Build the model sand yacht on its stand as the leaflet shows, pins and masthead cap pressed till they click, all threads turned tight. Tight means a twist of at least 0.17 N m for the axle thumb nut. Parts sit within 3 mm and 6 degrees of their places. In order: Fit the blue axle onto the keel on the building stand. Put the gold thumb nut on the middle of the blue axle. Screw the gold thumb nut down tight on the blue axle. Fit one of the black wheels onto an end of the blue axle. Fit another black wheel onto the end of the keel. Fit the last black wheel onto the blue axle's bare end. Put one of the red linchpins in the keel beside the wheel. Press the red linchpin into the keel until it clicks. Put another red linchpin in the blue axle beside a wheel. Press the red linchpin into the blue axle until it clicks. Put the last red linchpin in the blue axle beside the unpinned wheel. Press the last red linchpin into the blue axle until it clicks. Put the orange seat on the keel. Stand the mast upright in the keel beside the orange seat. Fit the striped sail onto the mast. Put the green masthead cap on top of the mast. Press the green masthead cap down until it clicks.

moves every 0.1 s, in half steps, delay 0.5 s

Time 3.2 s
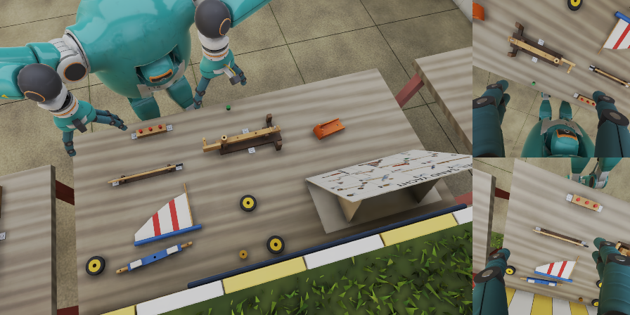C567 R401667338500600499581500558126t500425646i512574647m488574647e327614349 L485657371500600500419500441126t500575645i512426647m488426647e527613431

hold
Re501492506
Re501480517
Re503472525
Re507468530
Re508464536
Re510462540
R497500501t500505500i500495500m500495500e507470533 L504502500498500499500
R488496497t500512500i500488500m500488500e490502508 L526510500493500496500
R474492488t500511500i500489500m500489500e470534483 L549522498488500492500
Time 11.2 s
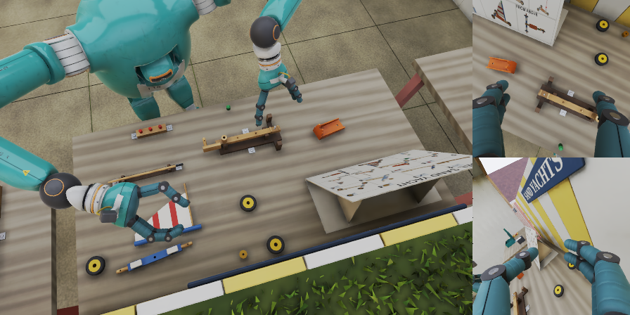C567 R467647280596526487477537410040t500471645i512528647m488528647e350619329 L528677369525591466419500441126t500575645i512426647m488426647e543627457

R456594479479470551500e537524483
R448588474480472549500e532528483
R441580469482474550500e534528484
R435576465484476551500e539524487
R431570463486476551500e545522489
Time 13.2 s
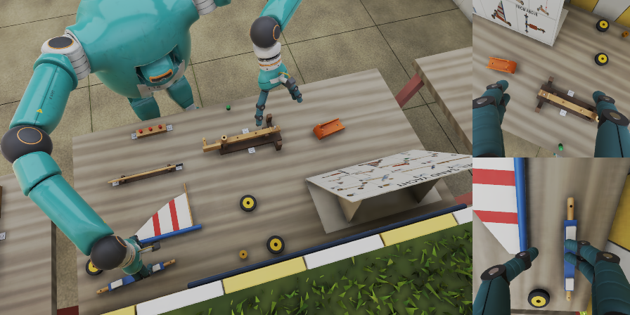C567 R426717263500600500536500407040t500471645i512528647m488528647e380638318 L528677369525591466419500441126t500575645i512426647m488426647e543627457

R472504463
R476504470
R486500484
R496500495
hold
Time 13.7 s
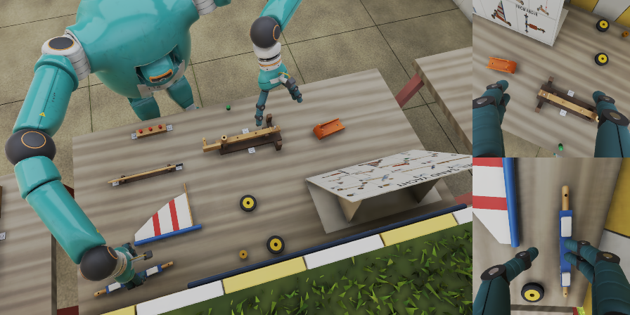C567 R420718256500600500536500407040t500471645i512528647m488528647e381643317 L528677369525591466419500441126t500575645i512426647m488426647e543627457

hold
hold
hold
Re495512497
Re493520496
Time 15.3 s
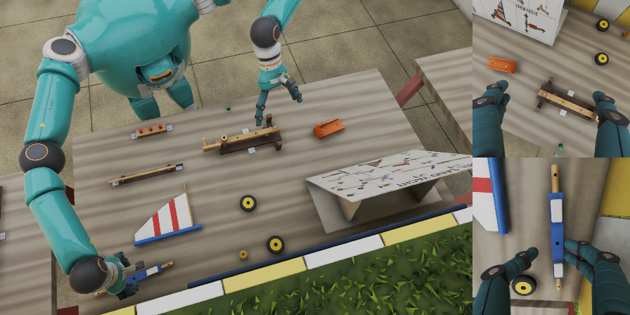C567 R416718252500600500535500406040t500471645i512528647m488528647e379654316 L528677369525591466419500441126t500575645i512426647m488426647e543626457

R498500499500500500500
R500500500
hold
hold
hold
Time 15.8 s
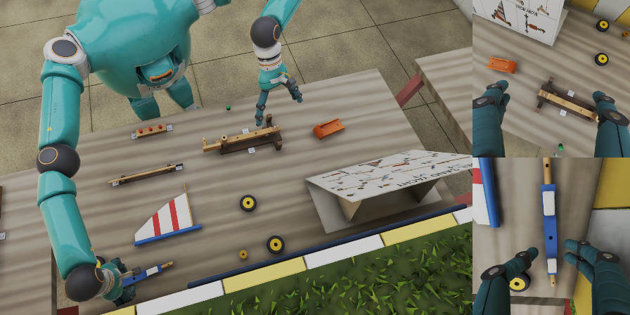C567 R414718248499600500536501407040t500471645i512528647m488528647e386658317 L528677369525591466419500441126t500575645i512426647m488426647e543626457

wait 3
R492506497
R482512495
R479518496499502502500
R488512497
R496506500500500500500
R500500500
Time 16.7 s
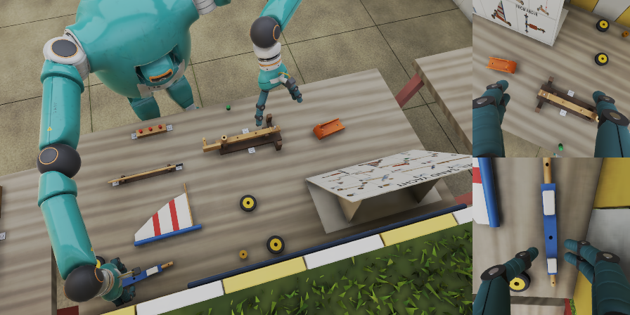C567 R414719248499600500536501407040t500471645i512528647m488528647e386659317 L528677369525591466419500441126t500575645i512426647m488426647e543626457

hold
hold
Rt500505500i500495500m500495500
hold
Rt500505500i500495500m500495500
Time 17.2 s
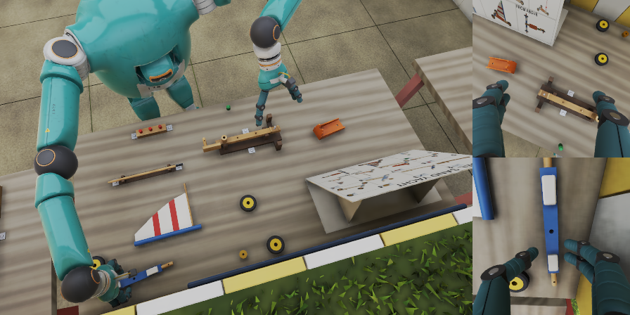C567 R411721247499600500536500407040t500471645i512528647m488528647e384660317 L528677369525591466419500441126t500575645i512426647m488426647e543626457

Rt500505500i500495500m500495500
Rt500505500i500495500m500495500
Rt500505500i500495500m500495500
Rt500505500i500495500m500495500
Rt500504500i500495500m500495500
Rt500504500i500495500m500495500
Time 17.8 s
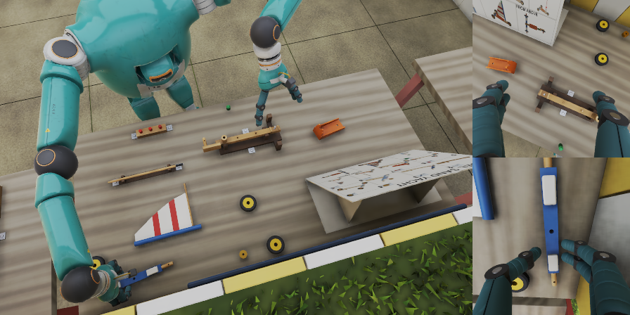C567 R411721247499600500536501407028t500477645i512522647m488522647e384660317 L528677369525591466419500441126t500575645i512426647m488426647e543626457

Rt500504500i500495500m500495500
Rt500504500i500495500m500495500
Rt500504500i500495500m500495500
Rt500504500i500495500m500495500
Rt500504500i500495500m500495500
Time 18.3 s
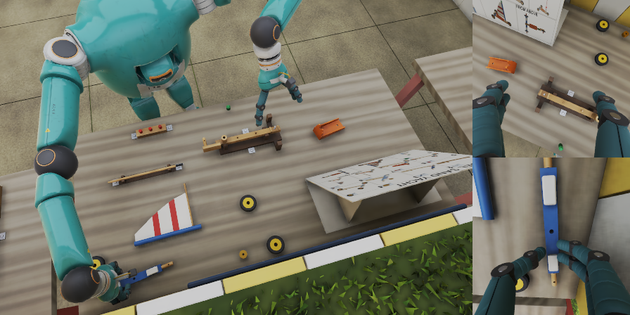C567 R411721247499600500536501407014t500484645i512515647m488515647e384660317 L528677369525591466419500441126t500575645i512426647m488426647e543626457

Rt500504500i500495500m500495500
Rt500504500m500496500
R500492500t500506498i500495498m500495498
R500476500t500514493i500489495m500488495
R503460507500502500500t500522487i500482491m500482491
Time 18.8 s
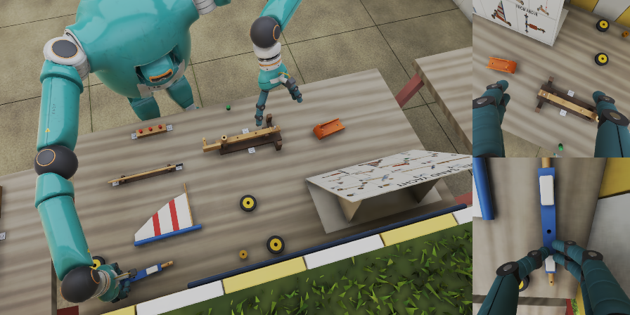C567 R411721247499600500536500407001t500490645i512508647m488508647e384660317 L528677369525591466419500441126t500575645i512426647m488426647e543626457

R508450522500506500500t500515492i500487494m500487494
R515456543500510500500t500508496i500493497m500493497
R524472566500514500500t500501499i500499499m500499499
R530488579501518498500t500498500i500501500m500501500
R534492591501522498500
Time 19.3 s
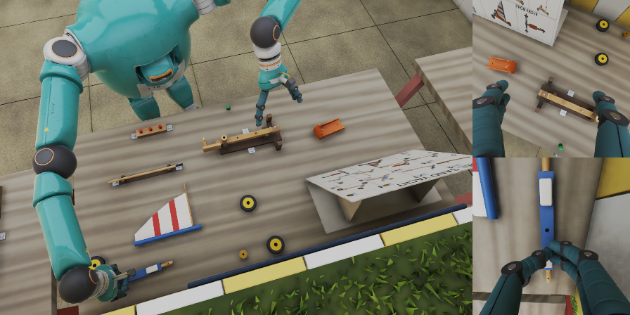C567 R411717248499600500535500406000t500497644i512502645m488502645e382657316 L528677369525591466419500441126t500575645i512426647m488426647e543626457

R539490601503524499500
R541490607503526499500t500501500i500499500
R543490606503526499500e481484504
R542490605502526501500
R542488605502526501500
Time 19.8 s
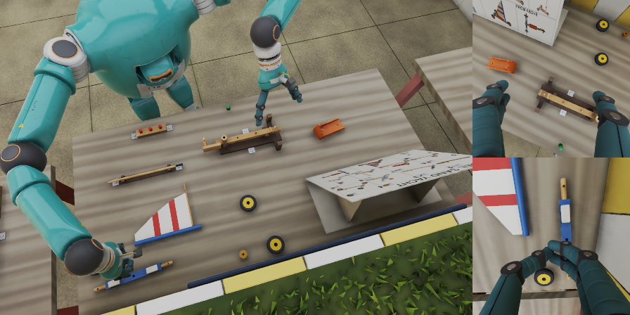C567 R418709265499600499521499402000t500495644i512503646m488503646e364653316 L528677369524591466419500441126t500575645i512426647m488426647e543626457

R542488605501526498500
R543488604501526498500
R540490600502526501500
R538490596502524501500
R532490583501520498500m500499500
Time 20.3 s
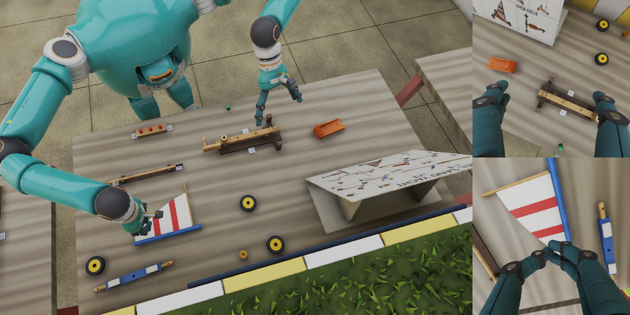C567 R430706293499600499498499400000t500495644i512503646m488503646e360650317 L528677369525591466419500441126t500575645i512426647m488426647e543626457

R526492567501516498500
R516496539502510501500
hold
Rt500502500i500498500
Rt500501500
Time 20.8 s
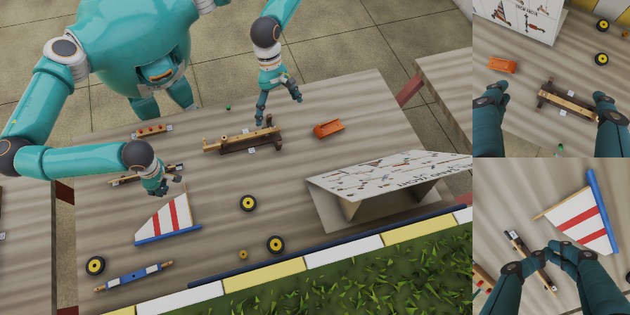C567 R440703319499600499476499403000t500495644i512503646m488503646e367649316 L528677369525591466419500441126t500575645i512426647m488426647e543626457

R500500500i500499499
Ri500499499 B501502499
B503506496
Rt500501499 B505510492
Rm500498499 B507514489
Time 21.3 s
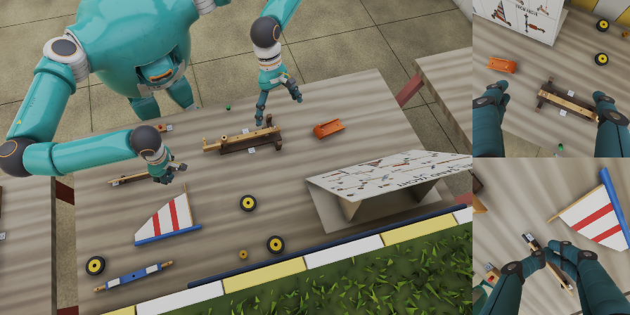C567 R442703324499600500472500404000t500495645i512503647m488503646e369649316 L528677369525591466419500441126t500575645i512426647m488426647e543626457

B509519486
B511523483
Rt500502500 B513526481
B514529479
B516532476
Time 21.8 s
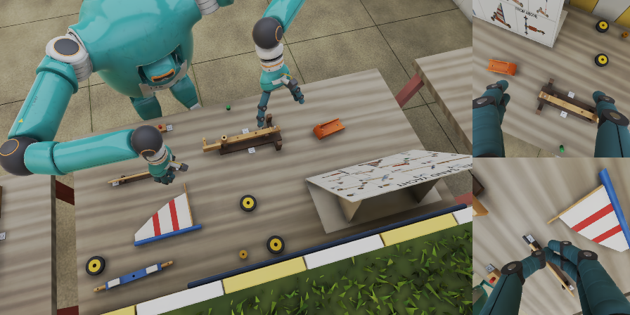C567 R444703324499600500470500405000t500495644i512503646m488503646e371649318 L530677367524591465418500443126t500575645i512426647m488426647e547626455

B517534474
Rm500499500 B518535473
Rt500501500 B519536473
B519537472
B519538472
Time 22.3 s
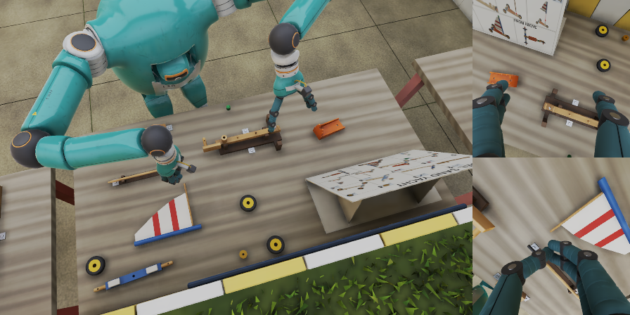C567 R451703324499600500463500407000t500495645i512503646m488503646e377649323 L540677361521591464414500449126t500575645i512426647m488426647e563626447

B519538472
Ri500499500 B518537472
B517535473
B517533475
B516531477
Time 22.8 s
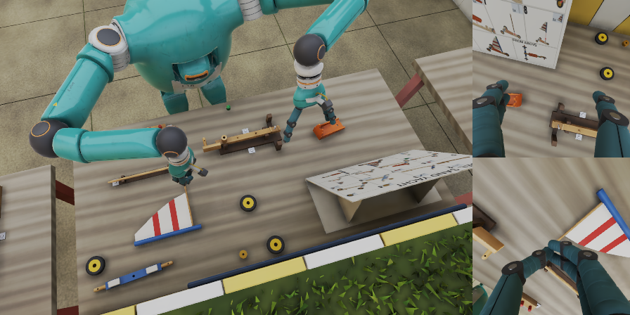C567 R459703323499600500453500412000t500495645i512503646m488504646e386649330 L552677350517591462409500458126t500575645i512426647m488426647e584626434

B514528479
B513525481
B511522484
B509518487
B506514489
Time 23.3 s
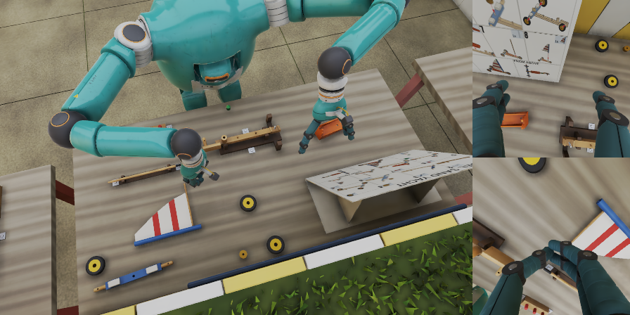C567 R468703322499600500445500417000t500495645i512504647m488504646e396649336 L562677340513591460406500467126t500575645i512426647m488426647e602626420

B504510492
B503505496
hold
hold
hold
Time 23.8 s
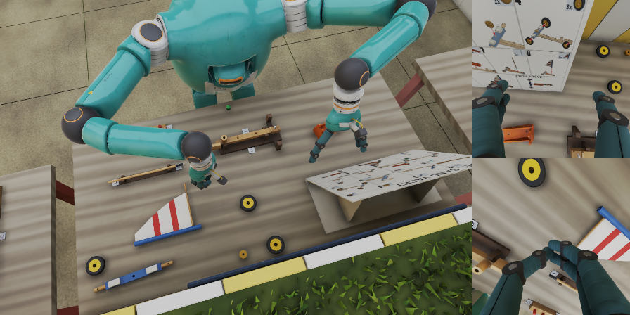C567 R473703320499600501440500420000t500495645i512504647m488504646e401649339 L568677333511591460404500473126t500575645i512426647m488426647e613626411

hold
hold
hold
hold
hold
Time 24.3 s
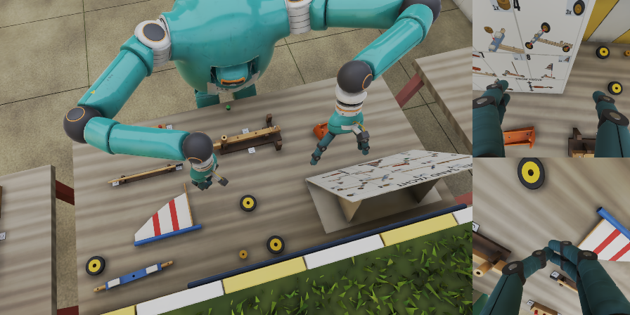C567 R473703320499600501440500420000t500495645i512504647m488504646e402649339 L568677332511591459404500473126t500575645i512426647m488426647e614626409

hold
R517492518500506500500
R536482537500512500500
R551474554500516500500
R559472564500520500500
R564474570500524500500
R568478575500524500500
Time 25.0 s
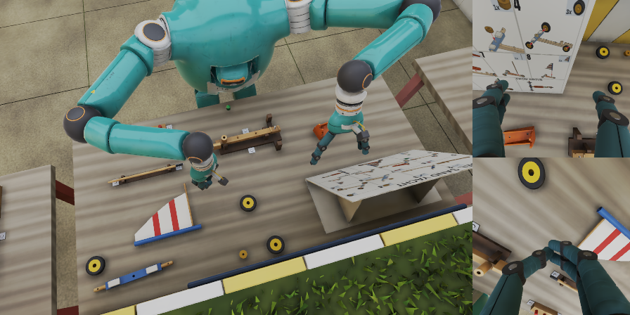C567 R473702320499600501439500421000t500495645i512504647m488504646e403649338 L569677332511591459404500473126t500575645i512426647m488426647e614626409

R572482577500524500500
R572486577500524500500e582482491
R571490579500526500500e588478497
R572490577500526500500
R572492577500524500500
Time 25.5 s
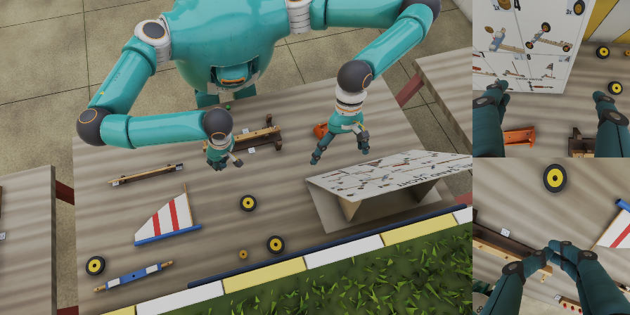C567 R489696336500600500426500433000t500495645i512504647m488504646e418646334 L569677332511591459404500473126t500575645i512426647m488426647e614626409

R572496577500524500500
R572502577500524500500
R571508574501524498500
R564518567501522498500
R552528555500518500500
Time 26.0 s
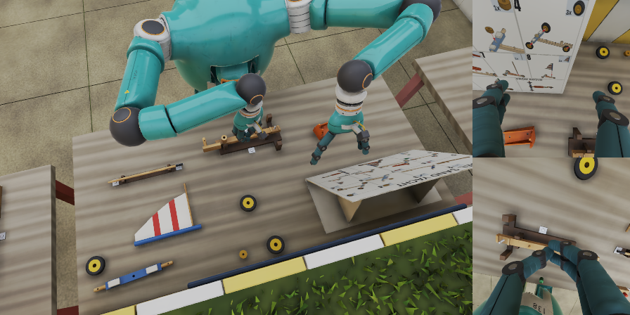C567 R509692357499600500413499451000t500495645i512504647m488504646e442641334 L569677332511591459404500473126t500575645i512426647m488426647e614626409

R530538534500512500500
R511542512
R501528503
hold
hold
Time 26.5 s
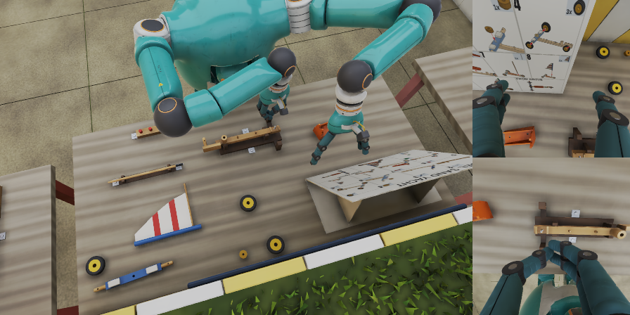C567 R527695377499600500404499471000t500495645i512504647m488504646e466640340 L569677332511591459404500473126t500575645i512426647m488426647e614626409

hold
R499500497
hold
hold
hold
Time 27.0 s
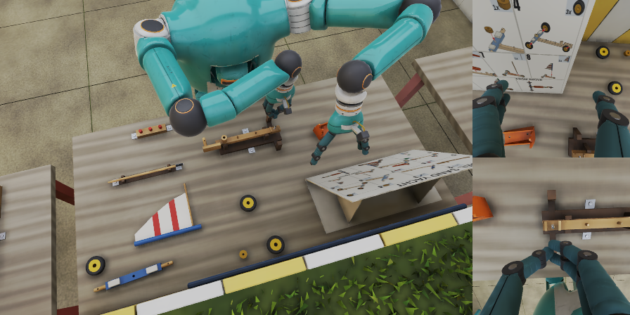C567 R530701380499600500403499474000t500495645i512504647m488504646e468643340 L569677332511591459404500473126t500575645i512426647m488426647e614626409

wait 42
B500496500
B501489500
B501481500
B501475501
B502471501
B502469501
R500500500 B502469500
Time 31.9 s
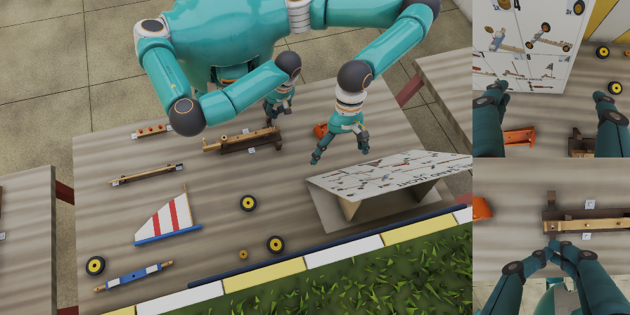C567 R529701379499600500403499474000t500495645i512504647m488504646e466643340 L568677332511591459404499473126t500575645i512426647m488426647e612626409

B501472500
B501478500
B501484500
B501492500
hold
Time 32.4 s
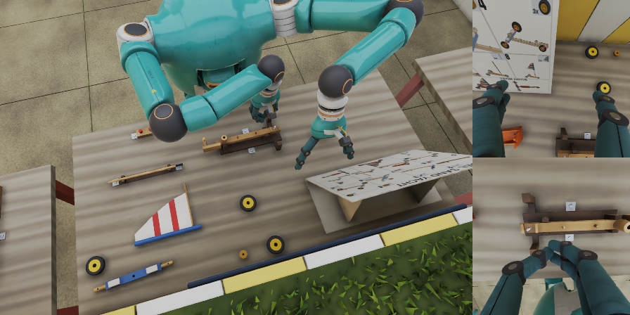C567 R515701375499600500403499474000t500495645i512504647m488504646e451643335 L554677327511591459404500473126t500575645i512426647m488426647e598626404

hold
hold
hold
hold
hold
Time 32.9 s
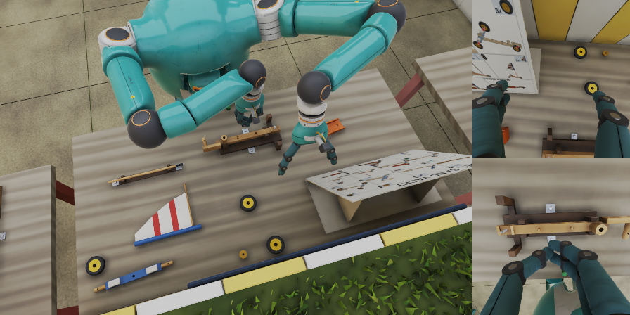C567 R506701372499600501403500474000t500495645i512504647m488504646e444643332 L545677324511591459404500473126t500575645i512426647m488426647e591626402

hold
hold
R485492479500508500500t500500499m500499500
R470482457500516500500t500494500i500505500m500505500
R456474439500524500500t500484501i500515500m500516500
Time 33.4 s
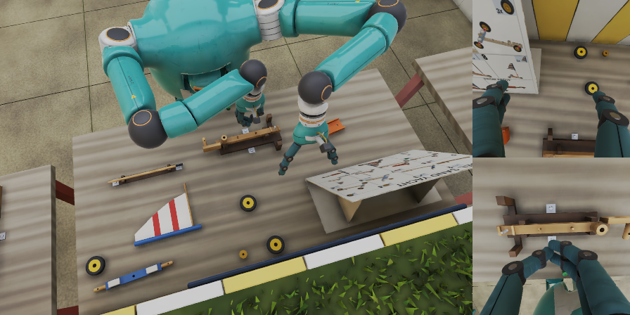C567 R507701372499600500403499474000t500495645i512504647m488504646e445643332 L546677324511591459404500473126t500575645i512426647m488426647e591626402

R449472427500528500500t500481501i500517500m500517500
R445472419500530500500t500482500i500520500m500519500
R444474417500532500500m500513500
R441484414500532500500i500508500
R440494412499532502500
R440502412499532502500
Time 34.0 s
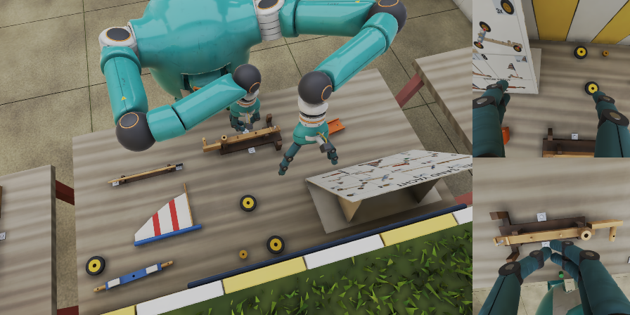C567 R500697362499600500401499487009t500485646i512512647m488512646e432641328 L546677324511591459404500473126t500575645i512426647m488426647e591626402

R440506412500532500500
R440506412498532499500
R440506412498532499500
R440508412499532502500
R441508410499532502500e453496510
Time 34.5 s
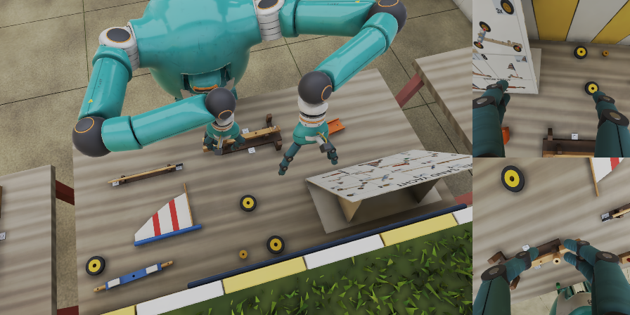C567 R484693339499600501401499517039t500471645i512528647m488528647e409641325 L546677324511591459404500473126t500575645i512426647m488426647e591626402

R441506410500532500500e457496511
R440506412498532499500e467504507
R439510411499532502500
R439506411497532501500
R442506413498532499500
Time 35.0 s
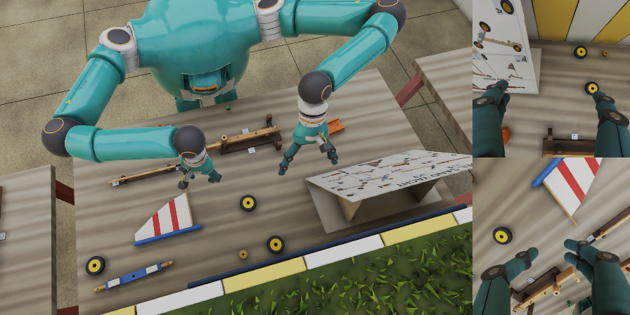C567 R467695315500600501411499545040t500471645i512528647m488528647e393642327 L546677324511591459404500473126t500575645i512426647m488426647e591626402

R442514413498532499500
R442522413498532499500
R444530414499532502500
R444538417499532502500
R448544419497532501500
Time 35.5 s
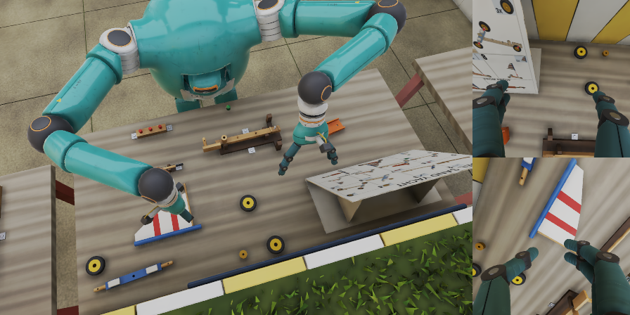C567 R450697291500600500429500570040t500471645i512528647m488528647e386644329 L546677324511591459404500473126t500575645i512426647m488426647e591626402

R452544426498530499500
R461546439498524499500
R477546462497514501500
R489544484499506502500
R498528496
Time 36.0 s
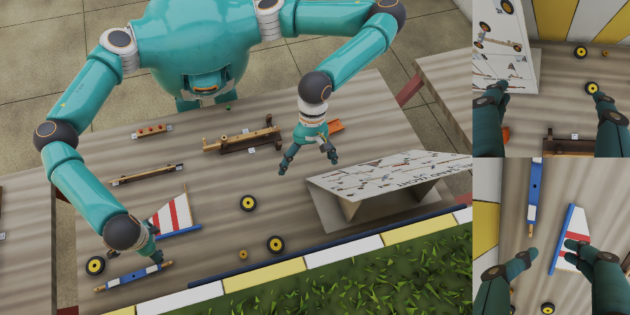C567 R434705268500600501453499588040t500471645i512528647m488528647e390649327 L546677324511591459404500473126t500575645i512426647m488426647e591627402

hold
hold
hold
R495508492
R493518486500502500500
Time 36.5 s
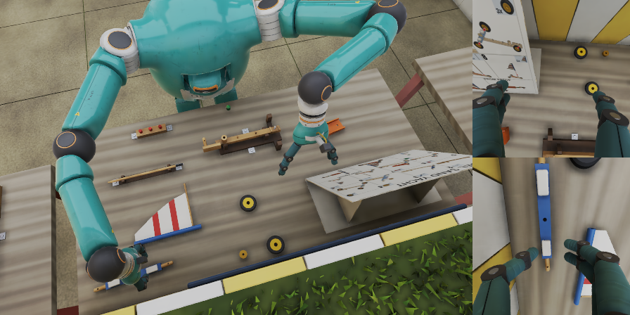C567 R427717257500600501467499594040t500471645i512528647m488528647e396656325 L546677324511591459404500473126t500575645i512426647m488426647e591627402

R493526486
R494528487498502499500
R495526492
R499522497
R501514498
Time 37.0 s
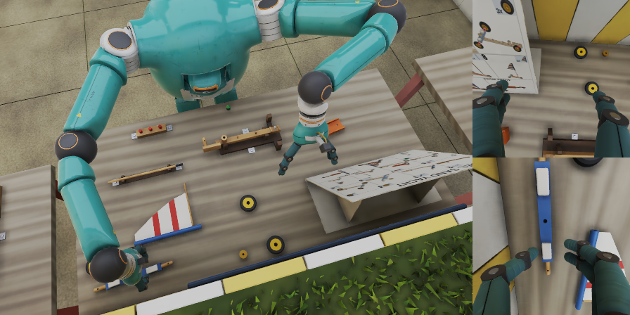C567 R426718256500600500467500594040t500471645i512528647m488528647e398657325 L546677324511591459404500473126t500575645i512426647m488426647e591627402

R500506500
hold
hold
Rt500504500i500496500m500496500
Ri500495500m500495500
